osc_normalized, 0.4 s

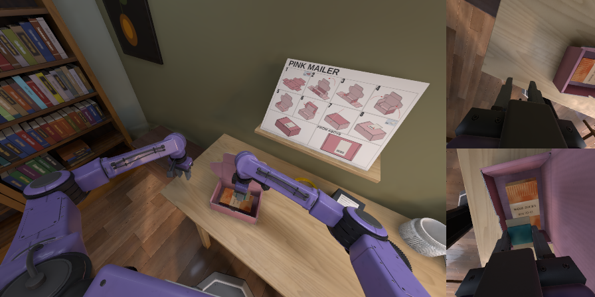R 476 12 141, -1 -1 -100, 99 -13 -1, 46. L 501 292 155, 0 0 -100, -12 -99 0, 35. Base. Camera 130 18 768, 68 16 -71, 22 -98 0

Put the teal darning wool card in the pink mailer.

[0.002, 0.021, 0.001, 0.006, 0.004, 0.007, 0.24, 0.000, 0.000, 0.000, 0.000, 0.000, 0.000, 0.26, 0.000, 0.000, 0.000]
